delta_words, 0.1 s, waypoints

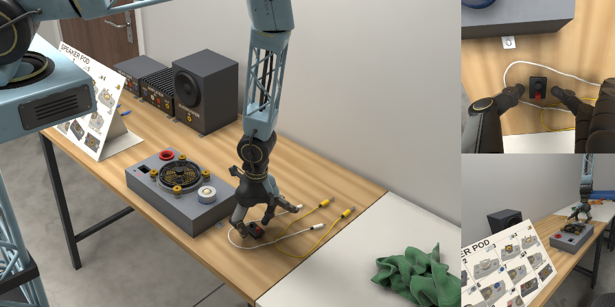R 71 960 1021, 1 100 3, 80 -3 60, 51, tips 0 -38 176, 30 122 159, 0 36 178, -30 122 159. Base. Camera 996, 0 58 82, 100 0 0

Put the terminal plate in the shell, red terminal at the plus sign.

R right 1 down 8 near 1 tipaway 0 close 9t500506500i500503498m500495500r500503497 B500500500
